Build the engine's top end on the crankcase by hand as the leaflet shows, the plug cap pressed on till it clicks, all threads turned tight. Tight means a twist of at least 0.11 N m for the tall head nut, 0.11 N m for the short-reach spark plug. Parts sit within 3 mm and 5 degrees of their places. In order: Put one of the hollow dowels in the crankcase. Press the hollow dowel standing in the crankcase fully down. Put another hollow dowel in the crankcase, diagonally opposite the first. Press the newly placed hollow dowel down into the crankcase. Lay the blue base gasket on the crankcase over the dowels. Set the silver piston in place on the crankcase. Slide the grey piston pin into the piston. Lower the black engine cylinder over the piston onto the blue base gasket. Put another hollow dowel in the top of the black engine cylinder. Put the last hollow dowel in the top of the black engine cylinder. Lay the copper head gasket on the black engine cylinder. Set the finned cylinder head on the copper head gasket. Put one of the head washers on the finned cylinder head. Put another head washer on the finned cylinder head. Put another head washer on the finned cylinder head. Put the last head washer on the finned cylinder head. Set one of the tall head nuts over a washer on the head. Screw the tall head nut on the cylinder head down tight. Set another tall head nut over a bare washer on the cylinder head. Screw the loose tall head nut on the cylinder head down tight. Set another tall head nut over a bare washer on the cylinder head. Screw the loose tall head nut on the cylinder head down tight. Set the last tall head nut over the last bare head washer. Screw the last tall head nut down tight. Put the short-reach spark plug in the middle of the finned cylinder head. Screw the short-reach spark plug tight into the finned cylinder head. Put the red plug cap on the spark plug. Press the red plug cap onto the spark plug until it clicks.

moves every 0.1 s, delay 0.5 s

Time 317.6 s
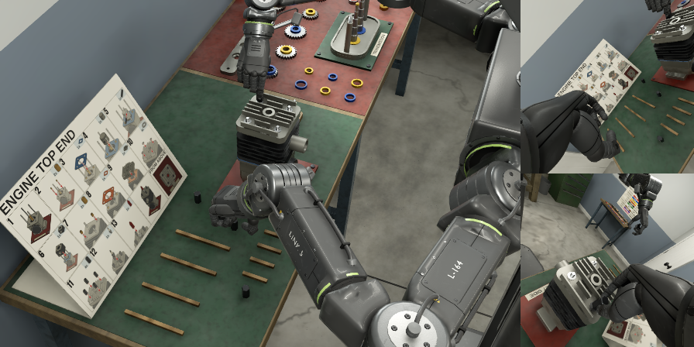C547 R504725520499600496487496401004t511526605i514549606m506538558r492535552l482534547e578679559 L495718423500600500579500439011t514477591i514444592m505464562r492466555l482467550e548675342

Rt494506500i506494500
Rt501509499i499492498
Rt507511498i494489497
Rt509511498i494488496
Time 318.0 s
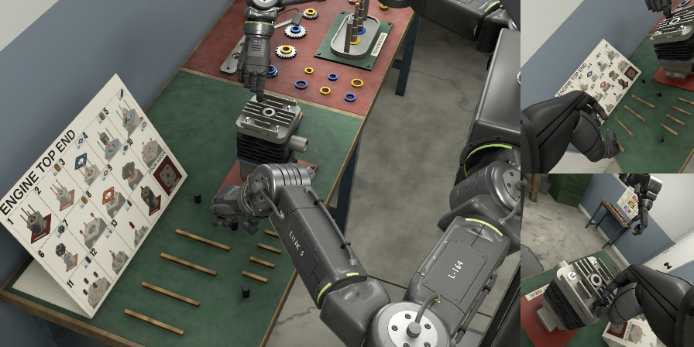C547 R504725520499600496487496401010t512523605i515553606m506538558r492535552l482534547e578679559 L495718423500600500579500439011t514477591i514444592m505464562r492466555l482467550e548675342

Rt510507499i496492498
Ri497493497
Rt510508498
Ri497492496
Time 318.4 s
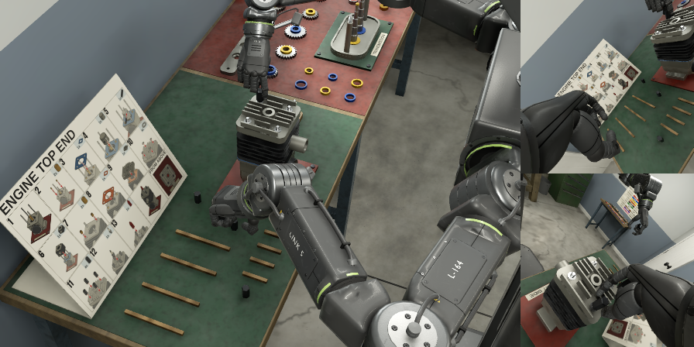C547 R504725520499600496487496401001t503529605i524547605m506538558r492535552l482534547e578679559 L495718423500600500579500439011t514477591i514444592m505464562r492466555l482467550e548675342

Rt509510497i496491496
Rt509511496
Rt509512496
Ri499489496
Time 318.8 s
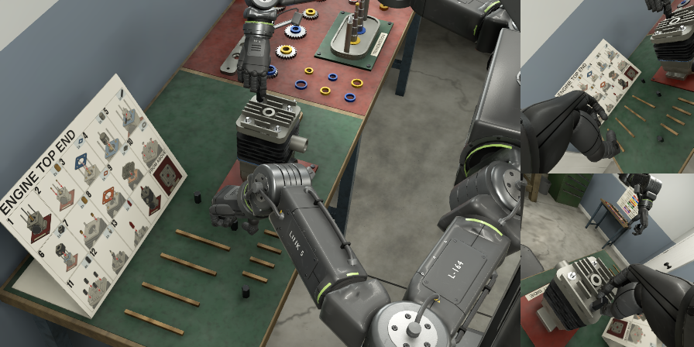C547 R504725520499600496487496401000t506529605i520546606m506538558r492535552l482534547e578679559 L495718423500600500579500439011t514477591i514444592m505464562r492466555l482467550e548675342

hold
Rt503499499i499502500
Rt502496499i500505500
Rt501496500
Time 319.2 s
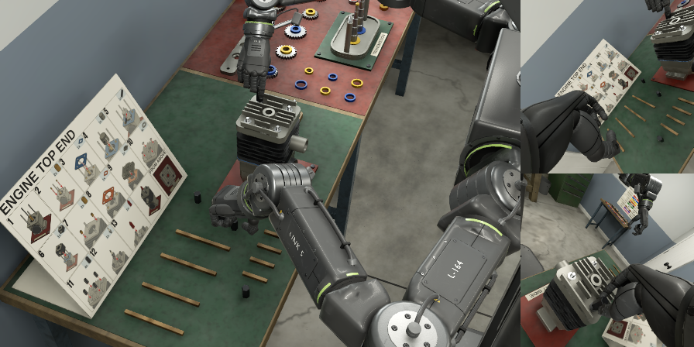C547 R504725520499600496487496401002t509527605i516548606m506538558r492535552l482534547e578679559 L495718423500600500579500439011t514477591i514444592m505464562r492466555l482467550e548675342

Rt496498500i503503500
Rt491501500i507500500
Rt489504500i510496500
Rt492506500i508494500
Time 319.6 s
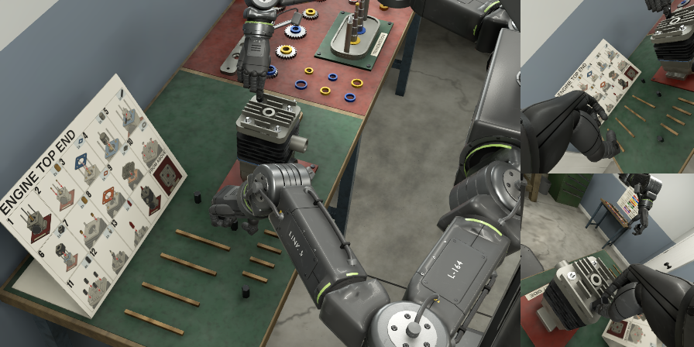C547 R504725520499600496487496401004t512526605i513549606m506538558r492535552l482534547e578679559 L495718423500600500579500439011t514477591i514444592m505464562r492466555l482467550e548675342

Rt498507500i502493499
Rt505510499i496490498
Rt509511498i494489496
Rt511507499i496492497
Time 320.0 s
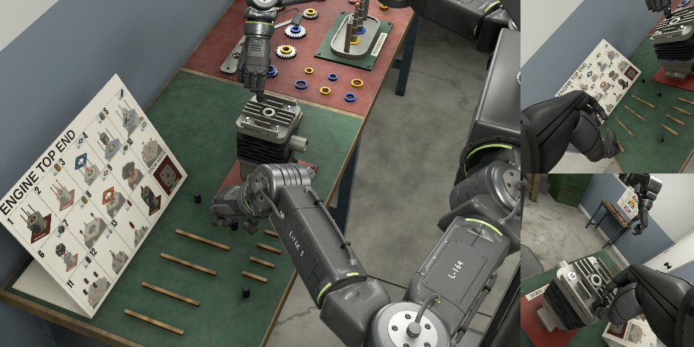C547 R504725520499600496487496401009t509523605i517553606m506538558r492535552l482534547e578679559 L495718423500600500579500439011t514477591i514444592m505464562r492466555l482467550e548675342

Rt510507499i497493497
Rt510508498i497493497
Ri496492496
Rt509509497
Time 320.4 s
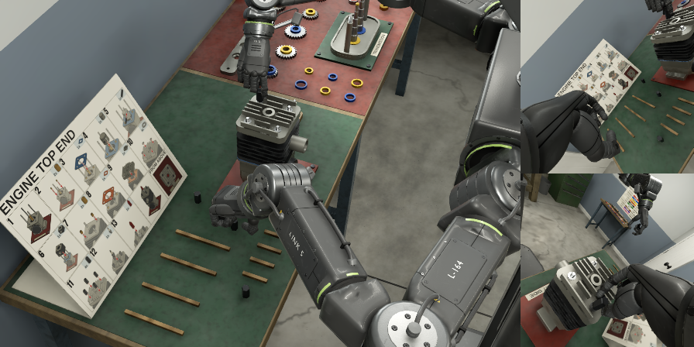C547 R504725520499600496487496401000t503530605i522545605m506538558r492535552l482534547e578679559 L495718423500600500579500439011t514477591i514444592m505464562r492466555l482467550e548675342

Rt509510496i497491496
Rt509511496i498490496
Rt508512496i498489496
hold
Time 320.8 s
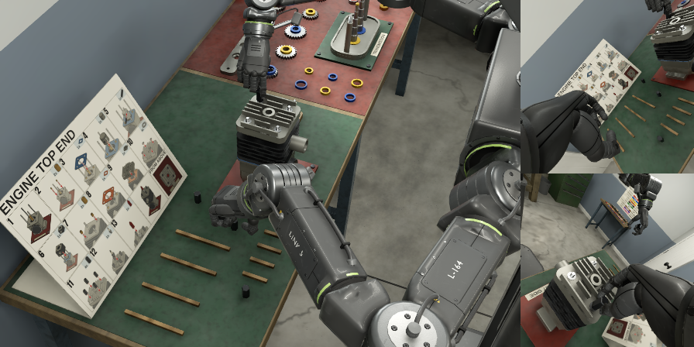C547 R504725520499600496487496401000t506529605i520546606m506538558r492535552l482534547e578679559 L495718423500600500579500439011t514477591i514444592m505464562r492466555l482467550e548675342

Rt503500500i498501500
Rt502497500i499504500
Rt502496500i499505500
Rt499497500i502503500
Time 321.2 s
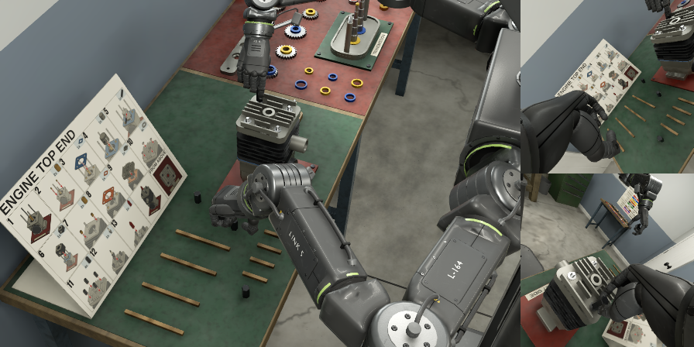C547 R504725520499600496487496401002t509528605i516548606m506538558r492535552l482534547e578680559 L495718423500600500579500439011t514477591i514444592m505464562r492466555l482467550e548675342

Rt493499500i506501500
R501500501t490503500i510497500
Rt490506500i510495500
Rt495507499i504494499
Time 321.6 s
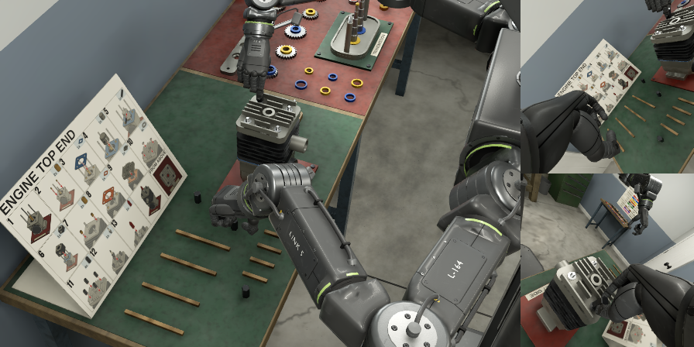C547 R504725520499600496487496401006t513525605i513550606m506538558r492535552l482534547e578679559 L495718423500600500579500439011t514477591i514444592m505464562r492466555l482467550e548675342

Rt502509499i498492498
Rt508511498i494489497
Rt509510498i495489497
Rt510506499i496492497
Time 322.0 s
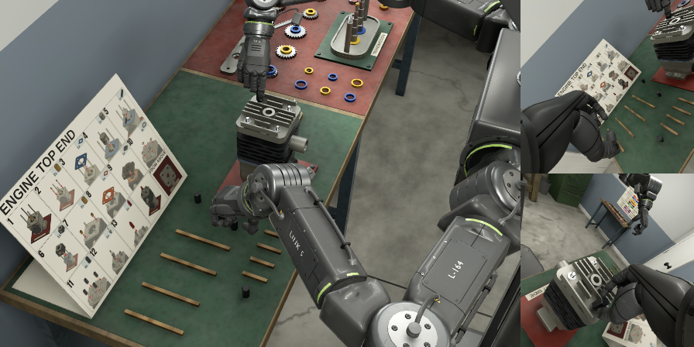C547 R504725520499600496487496401009t507523605i519552606m506538558r492535552l482534547e578679559 L495718423500600500579500439011t514477591i514444592m505464562r492466555l482467550e548675342

hold
Rt510507498
Rt509509497i496491496
Rt509510497
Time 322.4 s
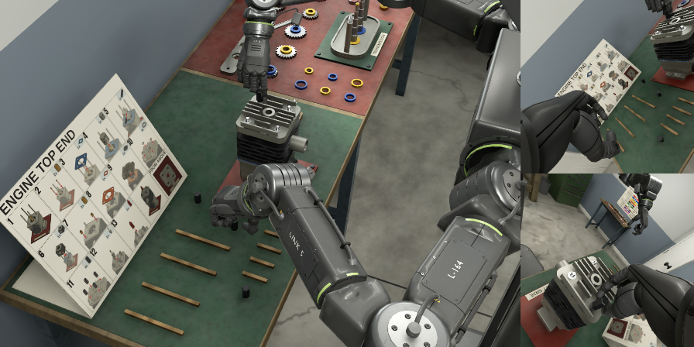C547 R504725521499600496487496401000t504531604i522545605m506538558r492535552l482534547e578680559 L495718423500600500579500439011t514477591i514444592m505464562r492466555l482467550e548675342

Rt509511496
Ri498489496
hold
Rt507512496
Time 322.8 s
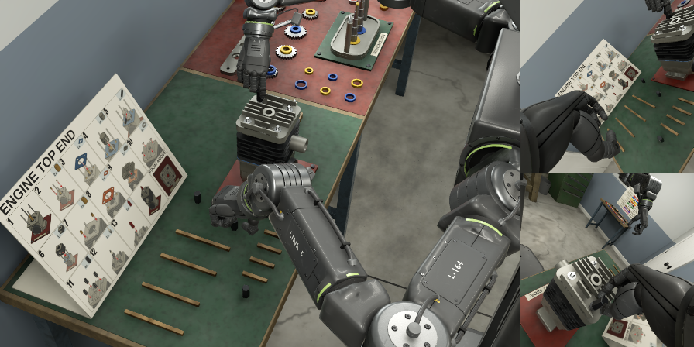C547 R504725520499600496487496401000t506529605i520546606m506538558r492535552l482534547e578680558 L495718423500600500579500439011t514477591i514444592m505464562r492466555l482467550e548675342

Rt502498500i499502500
Rt502495500i500505500
Rt500496500
Rt495498500i504502500
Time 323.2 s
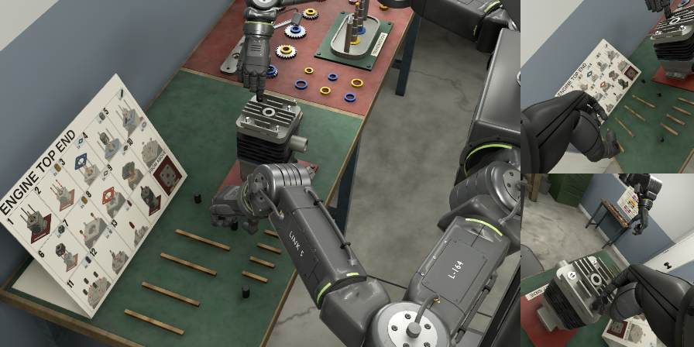C547 R504725521499600496487496401003t510528605i515548606m506538558r492535552l482534547e578680558 L495718423500600500579500439011t514477591i514444592m505464562r492466555l482467550e548675342

Rt490502500i508499500
Rt489505500i510496500
Rt493506499i507494499
Rt500508499i501493498
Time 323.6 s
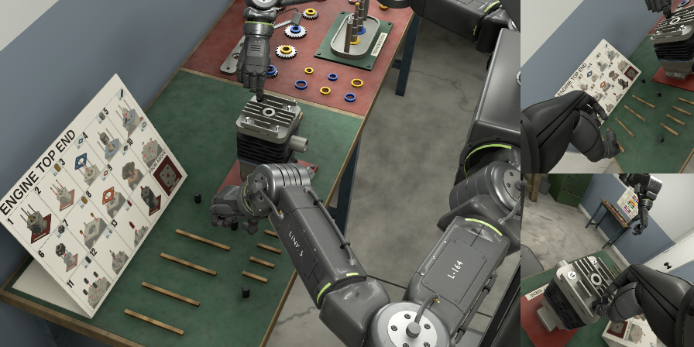C547 R504725521499600496487496401005t513526605i513550606m506538558r492535552l482534547e578680559 L495718423500600500579500439011t514477591i514444592m505464562r492466555l482467550e548675342

Rt506510499i496490497
Rt509511499i494489497
Rt510506499i496492498
Rt510506499
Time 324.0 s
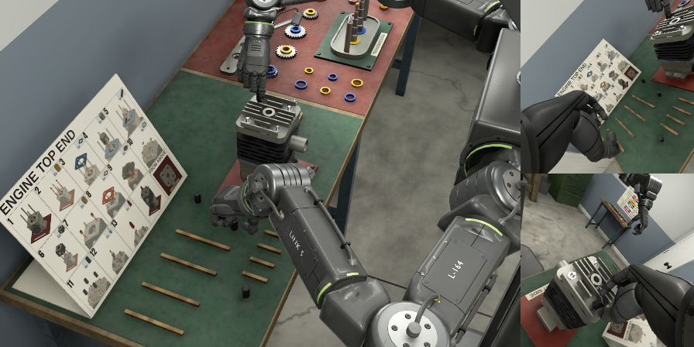C547 R504725521499600496487496401007t505525605i521552606m506538558r492535552l482534547e578680559 L495718423500600500579500439011t514477591i514444592m505464562r492466555l482467550e548675342

Rt510507498i497492497
Ri496491496
Rt509509497
Rt509511496
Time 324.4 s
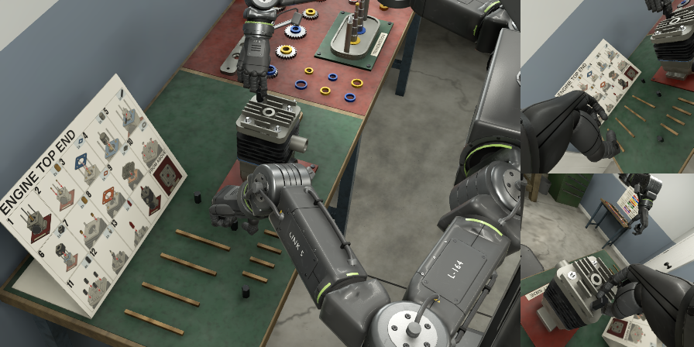C547 R504725521499600496487496401000t504531604i521545605m506538558r492535552l482534547e578680559 L495718423500600500579500439011t514477591i514444592m505464562r492466555l482467550e548675342

Ri498490496
Rt508512496
hold
Rt504499500i498502500
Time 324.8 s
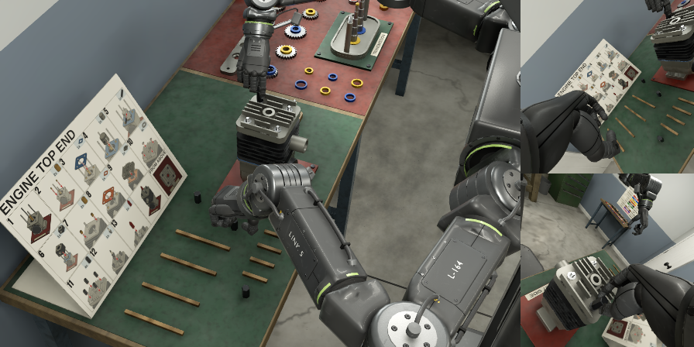C547 R504725520499600496487496401001t507529605i519547606m506538558r492535552l482534547e578680558 L495718423500600500579500439011t514477591i514444592m505464562r492466555l482467550e548675342

Rt503496500i498505500
Rt502496500
Rt498497500i502503500
Rt493500500i507500500
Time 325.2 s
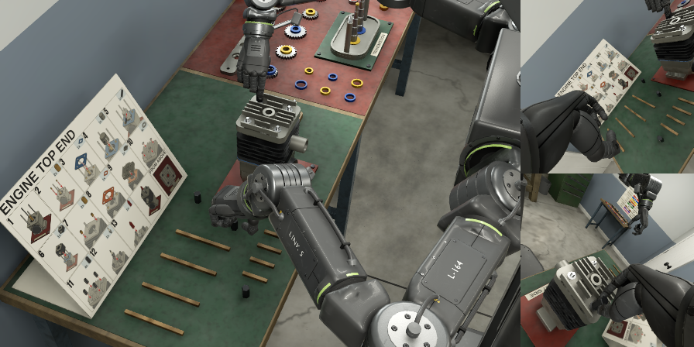C547 R504725520499600496487496401003t510527605i515548606m506538558r492535552l482534547e578680558 L495718423500600500579500439011t514477591i514444592m505464562r492466555l482467550e548675342

Rt489503500i510497500
Rt490505500i509495500
Rt496507499i503493499
Rt504510499i497491498
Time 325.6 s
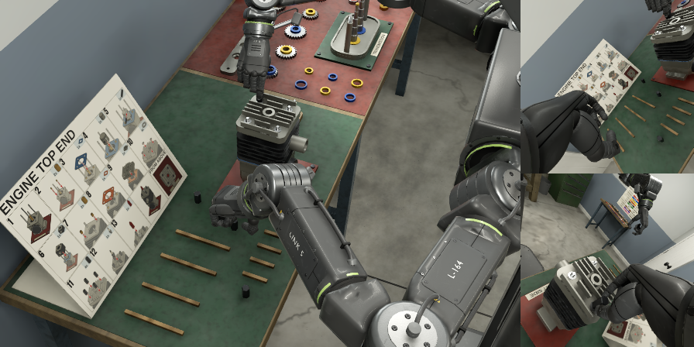C547 R504725521499600496487496401008t513524605i513552606m506538558r492535552l482534547e578680559 L495718423500600500579500439011t514477591i514444592m505464562r492466555l482467550e548675342

Rt509512498i494488496
Rt510507499i495491497
Rt510506499i496492497
hold
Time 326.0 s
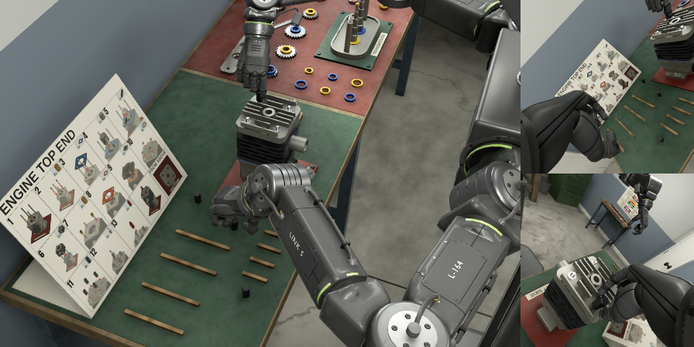C547 R504725521499600496487496401006t503525605i523551606m506538558r492535552l482534547e578680559 L495718423500600500579500439011t514477591i514444592m505464562r492466555l482467550e548675342

Rt509508497i497491496
R502500500t509509497i496491496
Rt509510497
Rt509511497i497490496
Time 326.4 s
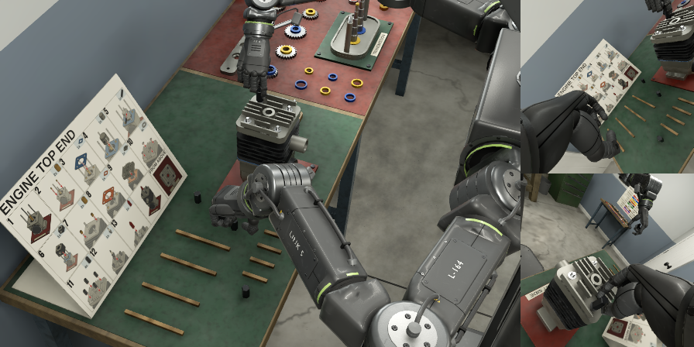C547 R504725521499600496487496401000t504531605i521546606m506538558r492535552l482534547e578680559 L495718423500600500579500439011t514477591i514444592m505464562r492466555l482467550e548675342

Rt508512496
Ri499489496
Rt503500500i498501500
Rt503498500i499503500
